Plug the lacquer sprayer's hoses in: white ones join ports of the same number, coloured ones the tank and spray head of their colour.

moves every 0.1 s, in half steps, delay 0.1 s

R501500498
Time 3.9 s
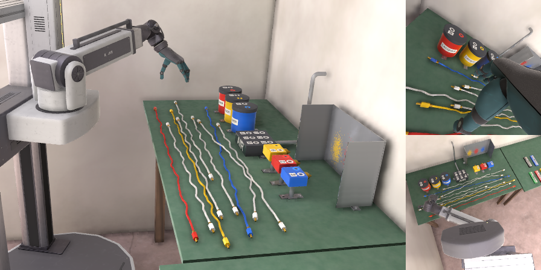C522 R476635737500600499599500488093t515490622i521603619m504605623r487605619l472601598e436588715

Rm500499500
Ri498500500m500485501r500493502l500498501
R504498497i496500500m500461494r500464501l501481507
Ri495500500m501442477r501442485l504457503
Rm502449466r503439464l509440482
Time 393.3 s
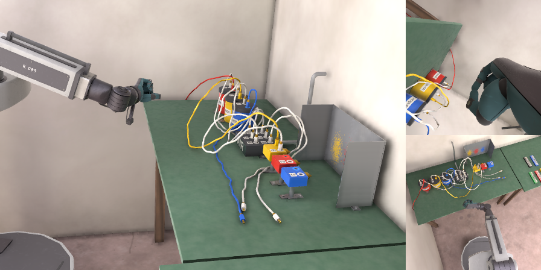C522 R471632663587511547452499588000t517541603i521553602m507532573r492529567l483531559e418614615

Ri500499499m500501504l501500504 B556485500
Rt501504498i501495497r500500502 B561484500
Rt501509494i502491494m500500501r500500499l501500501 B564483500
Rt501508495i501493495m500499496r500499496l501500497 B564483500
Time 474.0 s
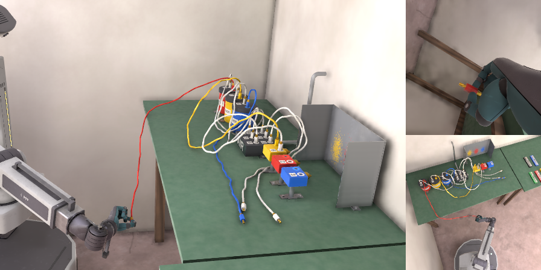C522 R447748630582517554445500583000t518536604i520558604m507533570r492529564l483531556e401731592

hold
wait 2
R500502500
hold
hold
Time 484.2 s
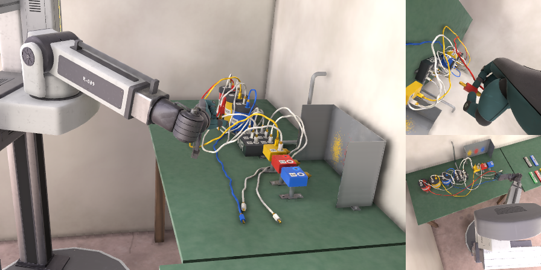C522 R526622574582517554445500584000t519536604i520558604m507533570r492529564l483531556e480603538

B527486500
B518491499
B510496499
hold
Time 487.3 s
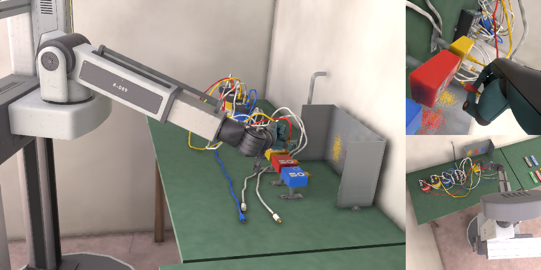C522 R580646596593524528471500596000t520536604i519558604m507533570r492529564l483531556e520622560

Rt501516491
hold
R503506499
R506516501
R506520501
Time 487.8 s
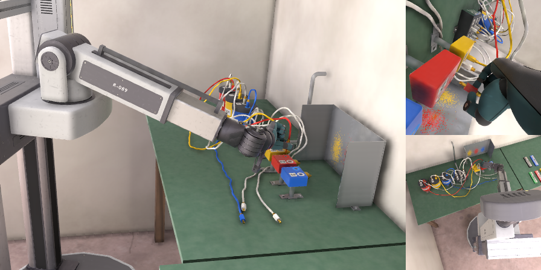C522 R580647596593524528471500596000t519536604i519558604m507533570r492529564l483531556e520623560

R503516499
R501510498
R499508497
R498508499
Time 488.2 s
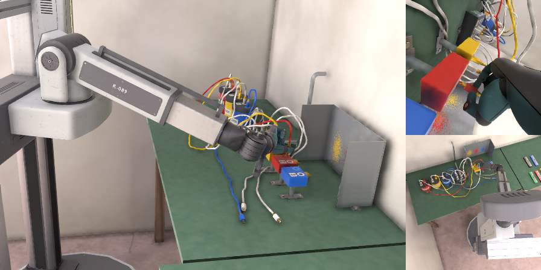C522 R581650596593524528471500596000t519536604i519558604m507533570r492529564l483531556e520625560

R496508500
R496506500
hold
hold
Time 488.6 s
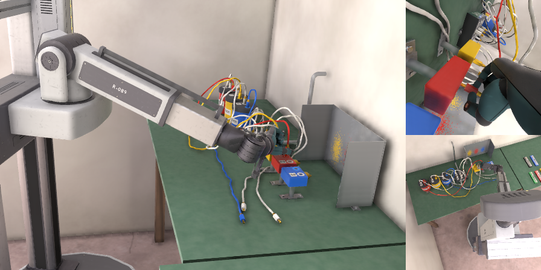C522 R580651596593524528471500596000t518536604i519558604m507533570r492529564l483531556e520626561

hold
hold
hold
R502502496
R500504496t504523483i506479483m500500501l501500502
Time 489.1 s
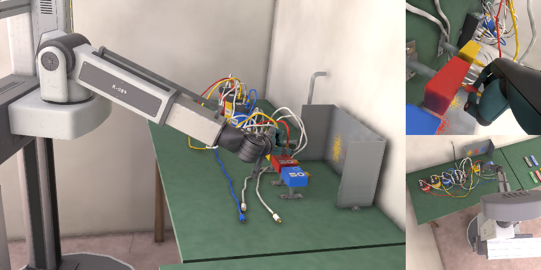C522 R580651596593524528471500596000t518536604i519558604m507533570r492529564l483531556e520626561

R501506494t505530474i507474473
R503510495i508473473l501500501
R505514494t506531473i508473472m500500499
R508516493
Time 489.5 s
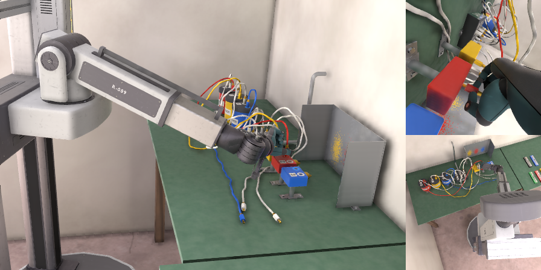C522 R580652596593524528471500596000t518538604i519558603m507533571r492529564l483531557e520627560

R508516493
R505518494
R504522496t505528474
R504524497
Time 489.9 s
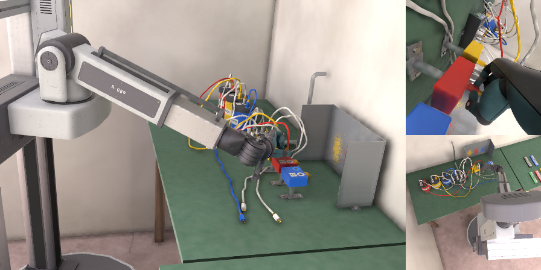C522 R580654595593525528471499596000t517540603i519560603m507533570r492529564l483531557e521629560

R504522497
hold
Rt507526477i508470472
R503508495
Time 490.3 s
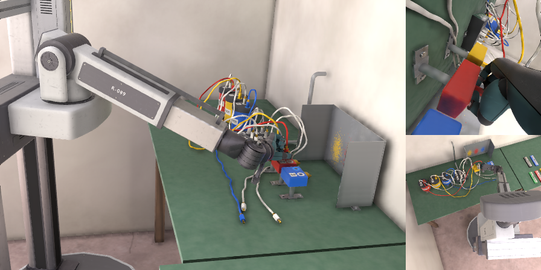C522 R580656595593525528471499596000t515541602i519561603m507533570r492529564l483531557e521630560

hold
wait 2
R502504496t506521484i506474480
R501500498t502508496i502490495r500500499
Rt499500500i500501500r500499500l501500500
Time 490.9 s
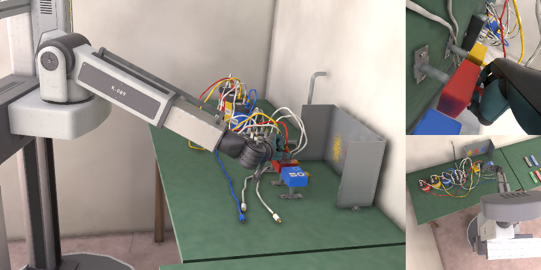C522 R580655595593525528471499596000t515540602i519561603m507533570r492529564l483531557e521630560

R501500498t500500499r499500500l499500500
R501488498t500500499i500501499r500500499l499500500
R500474500t500499500l500500501
R499468502t500497501i500502500l501500500
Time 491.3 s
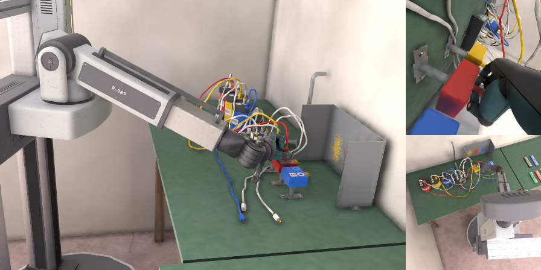C522 R580654595593525528471500596000t515539602i518564604m507533570r492528564l482531557e520628560

R499470502t500496500i499503500
R500480500
Rt501495501i499501501m500501508r499501506l500501504
Rt502496501i500499501m500501511l500501506
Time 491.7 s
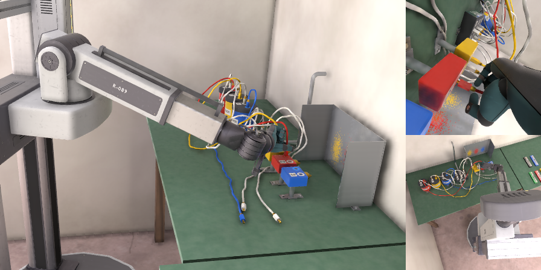C522 R580648596593525528471500596000t515535602i518567604m507533570r493528564l483531556e520624560

Rm500502508r499503507l500501510
Rt501498501m500501503r500502507l500500506
Rm500501503r500501507
R501502498t501503500i500497500m500502508l500501506
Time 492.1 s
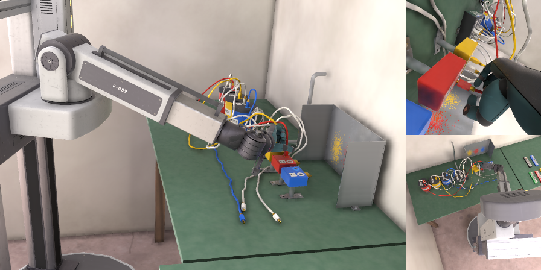C522 R580649596593524528471500596004t517531604i518566605m507534579r492531574l482531565e520624560

R501504498t501505500i501496500
R501504498i501496500
Ri500495499
Ri500495499
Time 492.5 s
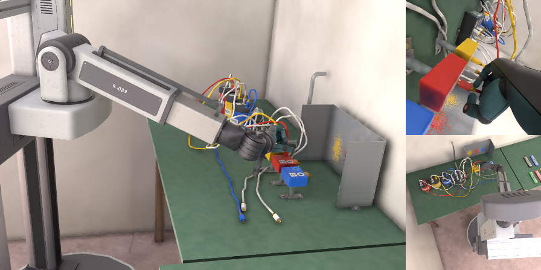C522 R580649596593524528471500596000t518535604i519562605m507536587r492531578l482532570e520624560

Rt500501500i500498499
Rt500502500i500501500
Rt500503500
Rt500503500
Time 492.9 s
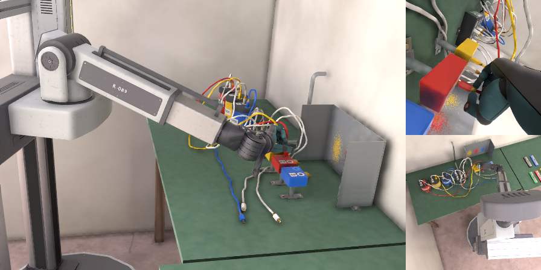C522 R580649596593524528471500596000t518537604i519560604m507536587r492531578l482532570e520624560

Rt500503500
Rt500503500
Rt500498499i500499499
R503502499t501507494i502490494m500499497r500500497l501500499
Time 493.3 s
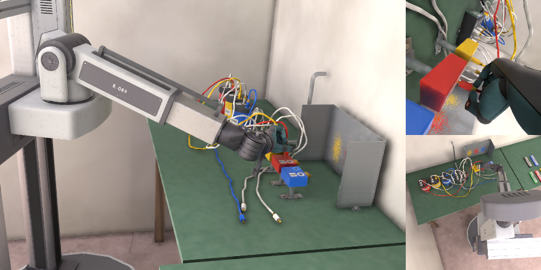C522 R580649596593524528471500596000t517540604i519561604m507536587r492531578l482532570e520624560

R504504497t503515488i504482488m500498496r500499496l501499496
R504506496t503521485i505480485m500498496r500499496
R504510496m500498496r500499496l502499496
R504514496m500498496r500499496l502500496
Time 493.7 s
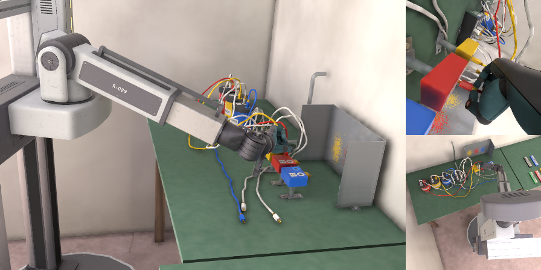C522 R580649596593524528471500596000t517541602i519558602m507534583r492530575l483531566e520625560

R506516496m500498496r500499496l501500496
R506518496m500499496r500499496l501499496
R506518496m500499496r500499496l500499496
Ri505480486m500499496r500499496
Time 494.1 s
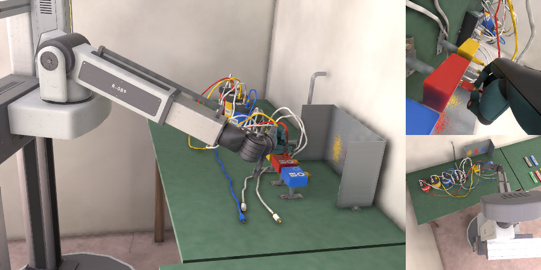C522 R581650596593525528471499596000t515542602i519559603m507532578r492529570l484531561e521626560

Rm500499496r500499496l500500498
R504512496499500497500
Ri505480485m500500497r500500497l500501499
hold
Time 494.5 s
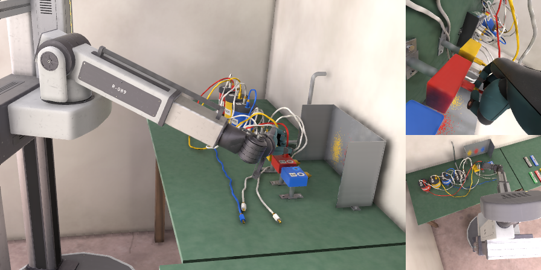C522 R581651596593525528471499596000t515542602i519559603m507531574r492528567l483530558e521627560

R504510496
R504514496m500501498r500501497l501500500
hold
R504514496
hold
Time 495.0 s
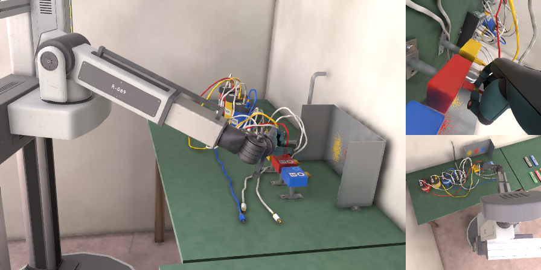C522 R581651596593525528471499596000t515542602i519559603m507532571r492529564l483531557e521627560

hold
R504508497498500499500m500500499l500500501
R504502497500500500500t504511492i503487491m500500503r499500503l500500502
R504502497t502498500i500499499m500502507r499501509l500501509
R498502495t501488502i499507502m499502512r499501508l500500510
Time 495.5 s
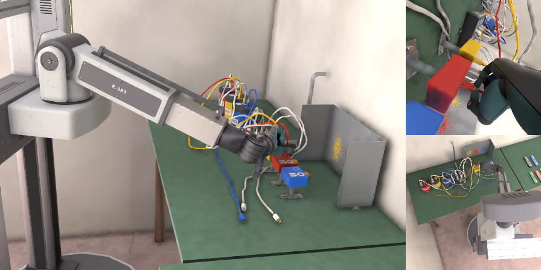C522 R581651596593525528471498596000t516541602i519559603m507532572r492529566l483531558e521626560

R471498487t502487502i499509502m499503512l499501510
R441488479t502488502i499508502r500501503
R420466476t501496501i499504501m500501504r500501503l500502505
R418446472502502501500i499500500m500501502r500501503l500501502
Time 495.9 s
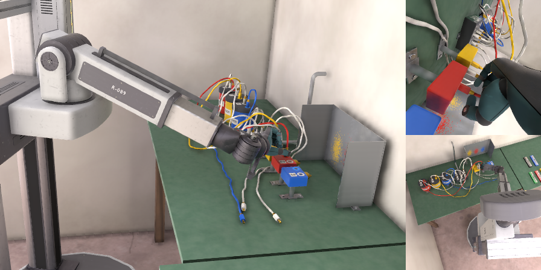C522 R572649593593525528472499596008t518528604i518568605m506535585r492530575l482531568e510623558

R450426475508512506500t499501500i500499500m500501502l500501502
R491418478517526511500
R524430479529542519500
R540448473539552524500
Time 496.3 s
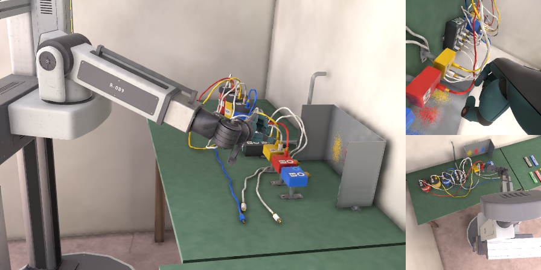C522 R564634587594528518485489598008t517528604i518567605m506536587r492531578l481532570e499610558

R545462469548556524500
R540470464551556523500
R531480462552554522500
R522490460554552521500
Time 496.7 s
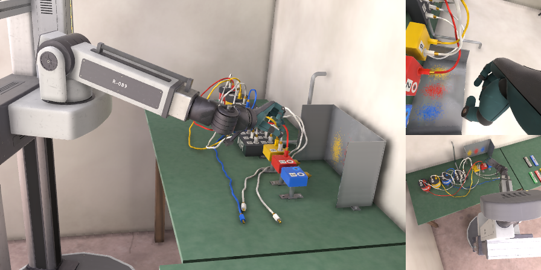C522 R573626580589545493529457586008t517528604i518567605m506536587r492531578l481532570e498606564

R515498461555550519500
R512500463557550520500
R506504465558550518500
R501506467557550515500
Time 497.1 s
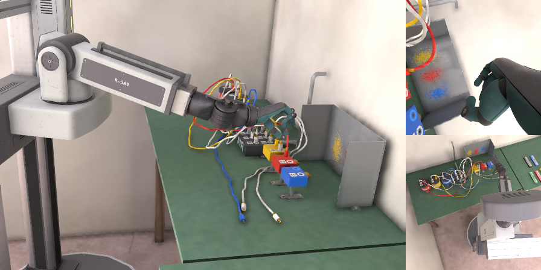C522 R575626571576563485562436545008t517528604i518567605m506536587r492531578l481532570e497605568

R496508469558550514500
R495510470559550512500
R493514474559550512500
R492518476560550510500
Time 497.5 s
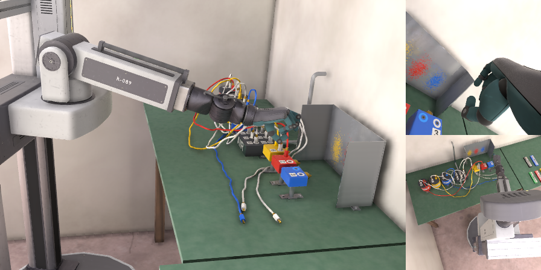C522 R574629565564576490575435490008t517528604i518567605m506536587r492531578l481532570e496603573

R491520478558552509500
R489522481558554509500
R487526487556554508500
R486528488555554507500
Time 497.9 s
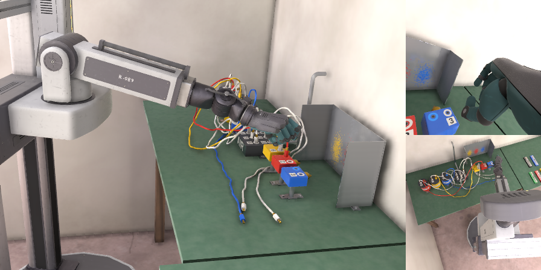C522 R571634562558582502565456438008t517528604i518567605m506536587r492531578l481532570e498601578

R482530491553556506500
R478530491552558508500
R471530492549560509500
R465530494546562510500
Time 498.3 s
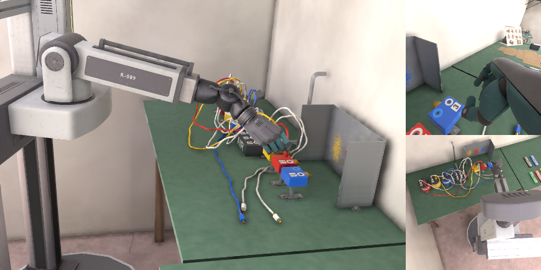C522 R566640560557582511532490406008t517528604i518567605m506536587r492531578l481532570e502599581

R460530495544562511500
R455530495541564512500
R453532496538566514500
R451532495535566515500
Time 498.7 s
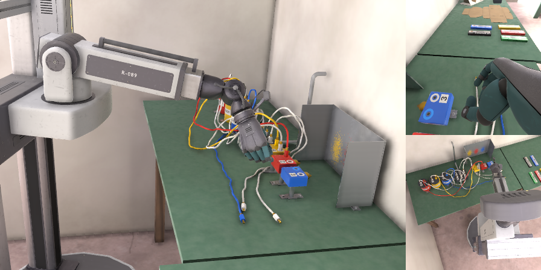C522 R556646559556582510485522404008t517528604i518567605m506536587r492531578l481532570e505597583

R452534494533568519500
R459536493529570523500
R468540493525570526500
R479544492521570529500
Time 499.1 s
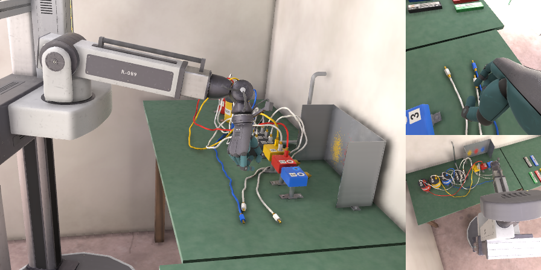C522 R546654558548588502437536431008t517528604i518567605m506536587r492531578l481532570e514598580

R492548489519568534500
R501552485514564539500
R504552484510552534500
R505548485507536526500
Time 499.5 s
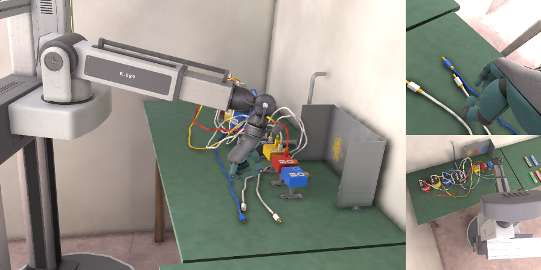C522 R543664556524597494406522474008t517528604i518567605m506536587r492531578l481532570e533606571

R504532488504518515500
hold
hold
R501500498500500500500
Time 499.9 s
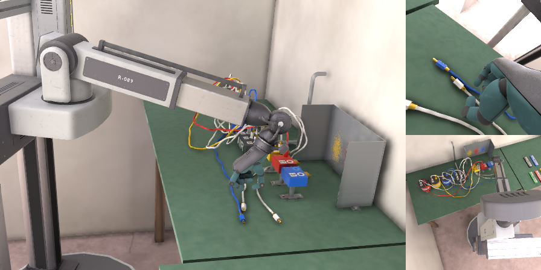C522 R543670554515599494402514486008t517528604i518567605m506536587r492531578l481532570e538611568

R500502496t500501500i500498500
R495514484500502500500t500500499i500499499
R489528472t501506497i501493497m500499498r500500498l501500499
R489534472500502500500t500501500i500499500m500501500r499500500l501500501
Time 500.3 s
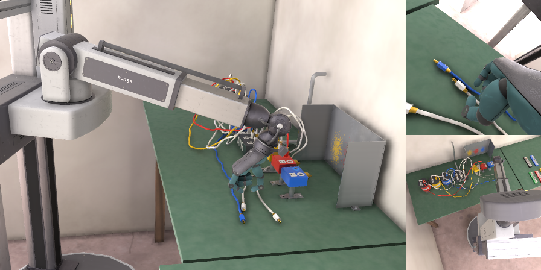C522 R541674550515599494402514487003t517531603i518563604m506536586r492531577l482532570e537613565

R492532480t500501500i500498500m500501500l501500501
R497526492t501509497i502491496m500499498r500499498l501499499
R499520497t500499500i500500501m500500501r501500500l500500501
R501512498t500499501i499502501m500500501
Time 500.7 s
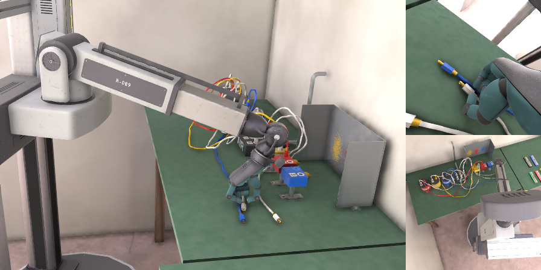C522 R541679548515599493402514487000t518534602i519560603m506536586r492531577l482532570e536618563

Rr500500501
R507502499
R514502498
R514504498
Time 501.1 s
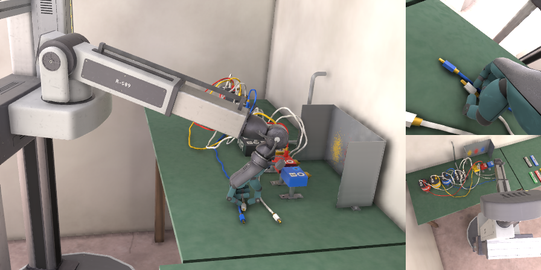C522 R542679548515599493402514487003t518532604i518563605m506536587r492531578l481532571e538619563

R512508499
R509510500
R505510498
R503508499
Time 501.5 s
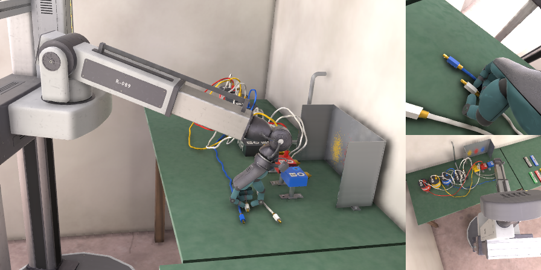C522 R544681548515599493402514487003t518532604i518563605m506536587r491531578l481532571e540621563

R501504498
hold
Ri500501501
Rt500502500i500499501
Rt500505500i501496500
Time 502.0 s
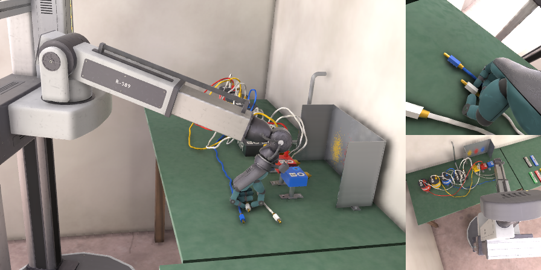C522 R544681548515599493402514487003t518532604i518563604m506536587r491531578l481532571e540621563

hold
Rt500504500i501495499
Rt500501499i500498499m500500499r500500499l501500499
Rt500503498i500496498m500499496r500499497l501500497
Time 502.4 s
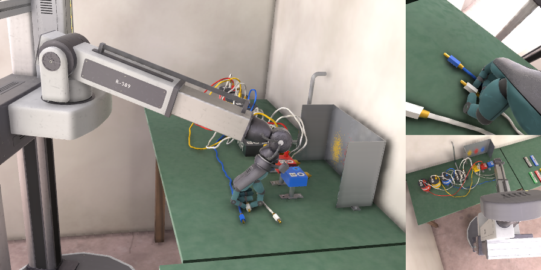C522 R544681548515599493402514487000t517535605i519560604m506536587r491531578l481532571e540621563

R501500498t500504497m500498496r500499496l502499496
R501492498i501496498m500498496r500499496l502499496
R500484500t501504498i501496498m500498496r500499496l501500497
R500478500t501504498i501496498m500499496r500499496l501500498
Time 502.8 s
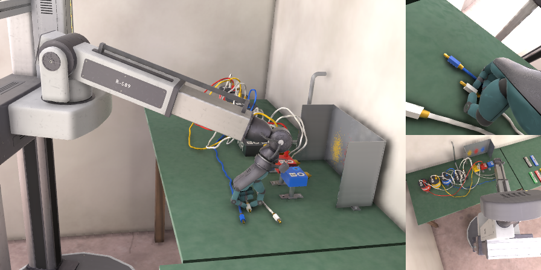C522 R544680548515599493402514487000t517535604i519559603m506535582r492530575l483531566e540620563

R501474498t501505498i501496498m500499496r500499496l501500498
R501470498t501506498i501495498m500499496r500499496l501500497
R501468498t501507497i501494497m500499496r500499496l501500497
R500478500t501508496i501494497m500499496r500500496l501500497
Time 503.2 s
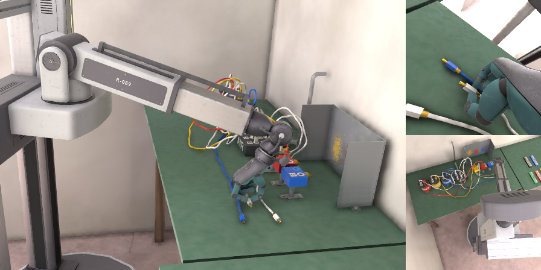C522 R544673548515599494402514487000t518536604i520557603m507533577r492529570l483531562e539614563

Rt501509495i501493497m500500496r500500496l501500497
hold
Rt501510494i501493496m500500497r500500496l500500498
hold
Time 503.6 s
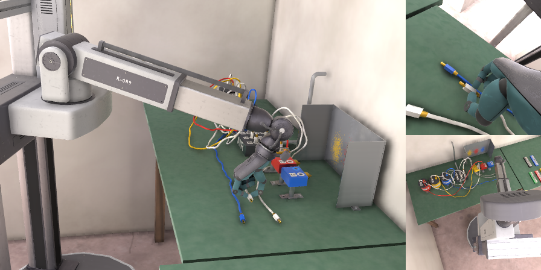C522 R544672548515599493402514487000t518536605i520557604m507533573r492529567l483531559e539613563

hold
Ri500493496m500500498r500500497l501500499
R501480498506504492500t501513492i500490494m500500499l501500500
R501446498517512479500t501514491i501490493m500500501r499501499l501500501
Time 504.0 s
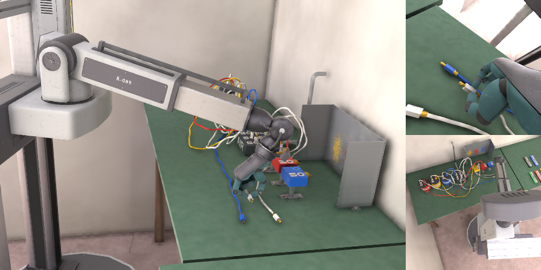C522 R544672548515599494402515488000t518536605i520557603m507533571r492529565l483531557e538611562

R506424501527518469500t501515490i502489493
R517420506534520463500t502515490i503488493
R529428510539522462500t502516489i502488492
R534436513542522461500
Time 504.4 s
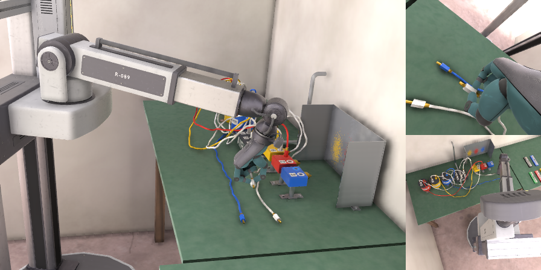C522 R547656550538592510408538506000t518537605i519557603m507533572r492529565l483531558e529595551

R537440516544522462500t502517488i503487491m500500499r500500498
R538446519545520464500
R540450522546520467500
R543456526549520469500t503518487i503486490m500500499l501500500
